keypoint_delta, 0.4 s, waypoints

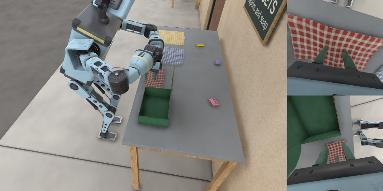R 43 829 984, 0 100 1, -98 0 17, 44. L 90 950 1154, -1 100 0, 16 0 99, 50. Base. Camera 973, 0 71 70, 100 0 0

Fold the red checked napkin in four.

R500500500 L500512500501500501501500501 B500500500
